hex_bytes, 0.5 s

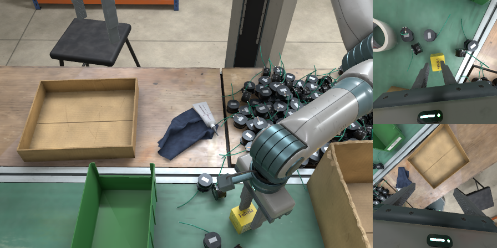R -218 473 702, 0 100 0, -70 0 71, 128. L 149 699 308, -1 100 2, -43 -2 90, 38. Camera 763, 1 77 63, 100 -1 0

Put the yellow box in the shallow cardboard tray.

8008008008008008000007FC85C7CF8087F27FF90A
